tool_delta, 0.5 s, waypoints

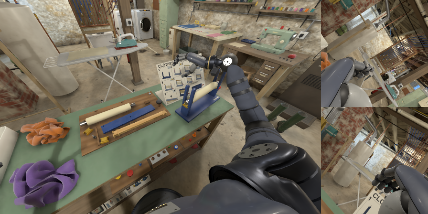R 103 275 551, -58 75 32, -64 -66 39, 62, tips 15 9 124, 21 85 126, 4 85 125, -13 85 122, -28 87 110. L -465 292 99, 36 -17 92, 93 3 -36, 96, tips 15 12 123, 21 -106 124, 4 -106 125, -13 -107 122, -28 -104 102. Base. Head -26 46. Camera 583, 0 72 70, 100 0 0

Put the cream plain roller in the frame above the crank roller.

R615577639515510517501t500499500i500500500m500501500r500500500l500500500 L500500500 B500500500
